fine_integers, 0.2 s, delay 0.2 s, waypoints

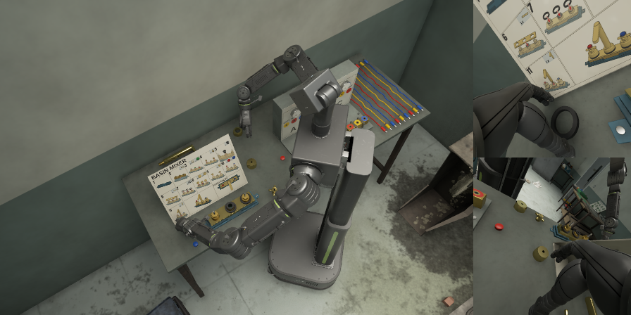R 404 -275 141, 0 0 -100, -27 96 0, 81, tips 12 -7 104, 20 86 105, 5 86 105, -9 34 55, -18 33 50. L 574 274 35, 0 0 -100, -92 40 0, 75, tips 13 5 105, 20 -83 106, 5 -83 105, -9 -34 56, -18 -33 50. Base. Camera 57 791 1692, 20 -49 -85, -96 -26 -8
40428,-27484,14055,-4220,31123,35,8050,1239,-743,10414,1997,8562,10539,514,8573,10518,-855,3366,5522,-1809,3297,4987,57379,27431,3475,-17209,26274,-15,7550,1295,497,10472,1982,-8290,10552,524,-8335,10518,-851,-3396,5566,-1768,-3310,5032,0,0,0

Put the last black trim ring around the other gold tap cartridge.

40432,-27470,14055,-4211,31182,-38,8031,1242,-730,10451,1991,8515,10536,520,8707,10553,-858,3367,5487,-1751,3311,4947,57692,27209,1334,-17203,26270,-11,6096,1298,-244,10470,1982,-7519,10544,520,-7499,10517,-856,-3395,5560,-1741,-3312,5049,26,-35,1
